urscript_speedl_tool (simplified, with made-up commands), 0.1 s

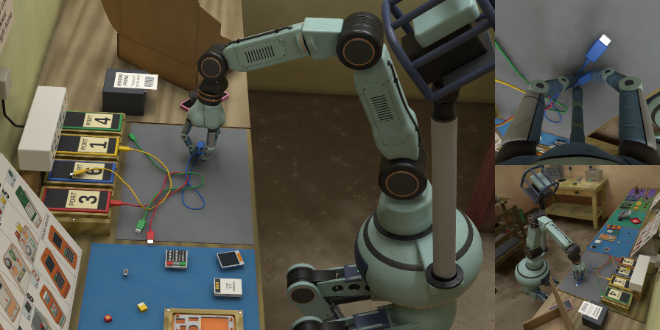R -9 1205 1609, -9 99 -12, 99 8 -9, 26, tips 0 -14 147, 28 16 146, -14 8 147. Base. Camera 1227, 6 61 79, 100 -9 0

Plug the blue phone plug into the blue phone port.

speedl(in_tool([0.000, 0.000, 0.000, 0.00, 0.00, 0.00]), a=5)
rq_move(221)
set_thumb([0.000, 0.016, 0.002])
set_index([0.000, 0.000, 0.000])
set_middle([0.014, -0.008, 0.001])
set_base([0.000, 0.000, 0.00])
